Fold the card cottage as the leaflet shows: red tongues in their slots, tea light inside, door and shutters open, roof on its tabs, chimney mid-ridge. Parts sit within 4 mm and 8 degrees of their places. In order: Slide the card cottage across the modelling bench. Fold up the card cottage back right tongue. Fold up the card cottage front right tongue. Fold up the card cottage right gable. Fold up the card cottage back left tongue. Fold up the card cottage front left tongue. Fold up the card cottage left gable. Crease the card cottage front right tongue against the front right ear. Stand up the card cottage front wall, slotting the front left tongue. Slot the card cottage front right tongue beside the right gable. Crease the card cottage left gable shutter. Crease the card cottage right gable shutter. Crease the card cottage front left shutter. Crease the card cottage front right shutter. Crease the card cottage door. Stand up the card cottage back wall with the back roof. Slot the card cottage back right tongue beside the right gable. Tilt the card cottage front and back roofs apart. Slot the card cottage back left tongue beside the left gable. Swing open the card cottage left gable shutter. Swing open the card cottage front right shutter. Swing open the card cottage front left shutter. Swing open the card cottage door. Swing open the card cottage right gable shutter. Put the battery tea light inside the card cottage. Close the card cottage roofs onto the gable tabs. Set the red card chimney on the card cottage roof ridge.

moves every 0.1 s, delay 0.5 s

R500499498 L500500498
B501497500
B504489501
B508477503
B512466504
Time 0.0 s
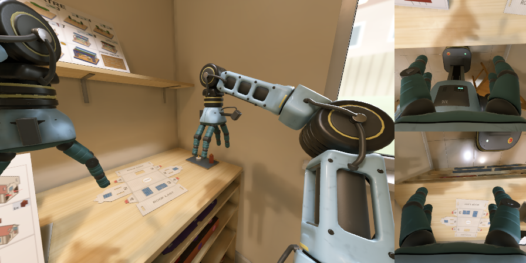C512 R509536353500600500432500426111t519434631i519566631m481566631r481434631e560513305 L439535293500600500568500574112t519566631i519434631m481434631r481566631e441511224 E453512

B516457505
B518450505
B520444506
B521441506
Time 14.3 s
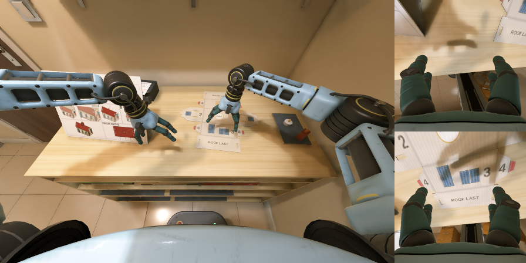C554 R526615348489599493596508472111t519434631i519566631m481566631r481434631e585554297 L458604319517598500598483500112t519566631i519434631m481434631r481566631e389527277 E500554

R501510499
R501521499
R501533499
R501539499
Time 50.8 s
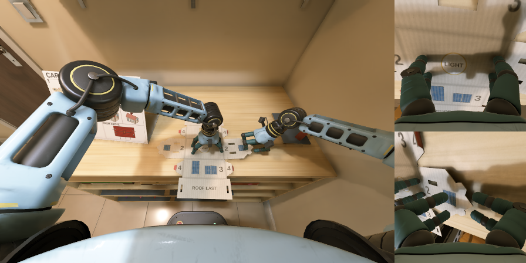C554 R556634324459591501591541498035t519474610i519526610m481526610r481474610e618557263 L508634323500600500600500507112t519566631i519434631m481434631r481567631e445541303 E500554

hold
hold
R499500500 Li500507502r500490503
R498500500
hold
Lt500500499
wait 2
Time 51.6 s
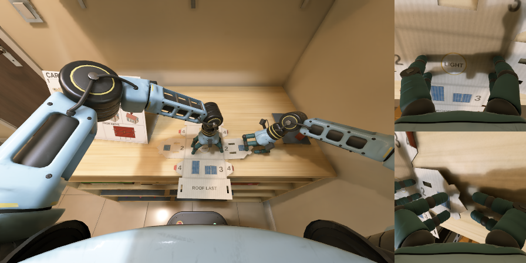C554 R557635324458591501591542498035t519474610i519526610m481526610r481474610e618557263 L508634323500600500600500507112t519566631i519434631m481434631r481566631e445541303 E500554

L499496498t500488501i500515501m500515501r500485501
L498487495502500500500t500486501i500514501m500513501r500487501
L493484486508501500500t500486501m500512500r500488500e495473496
L486484476515503500500t500489500i500510499m500509499r500490499
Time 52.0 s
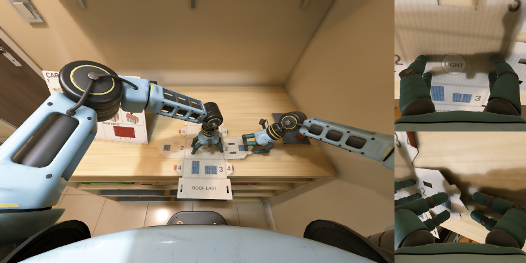C554 R556635324458591501591542498035t519474610i519526610m481526610r481474610e618557263 L508634323500600500600500507112t519566630i519434631m481434631r481566631e445541303 E500554

R499498497500500500500 L481489467520504501500t500489496i500510499m500509499r500491499
L478494463522504501500t500489492i500510495m500510495r500489495
L478497462523504501500t500494496m500509492r500492494
L479499463522504501500t500497496i500505493m500506493r500494493
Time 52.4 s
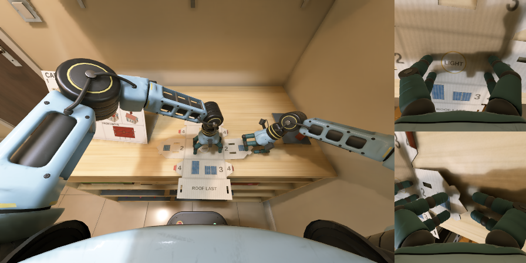C554 R556635323458591501591542498035t519474610i519526610m481526610r481474610e618557262 L508631321500600502600500507091t519554631i519446632m481446632r481554632e444538301 E500554

L481501467519504501500t500491499i500515499m500515499r500485499
L484503472516503500500t500499498i500502497m500501498r500499497
L490507481511502500500
R499500500 L494510489e508512503
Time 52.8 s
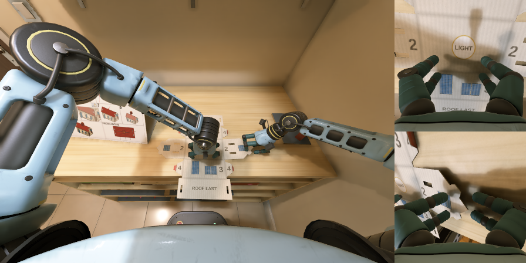C554 R556635323458591501591542498035t519474610i519526610m481526610r481474610e618557262 L502629312500596526600500503068t519541626i519457628m481457628r481543628e446524298 E500554

Re499498503 L497513495503501500500e502517507
L498513497501500500500e498519508
L499509499e498514506
L499505499
